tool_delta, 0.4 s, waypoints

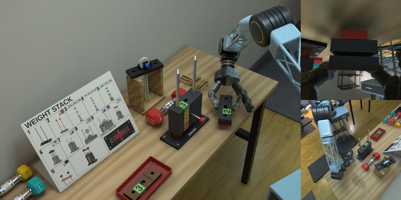R 282 1122 1229, -13 55 -83, 99 -1 -16, 47, tips 0 -37 175, 30 105 171, 0 34 177, -30 106 172. Camera 1186, -3 66 75, 100 4 0

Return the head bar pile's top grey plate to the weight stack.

R471500480500500500485t500530489i500494504m500454480r500493503
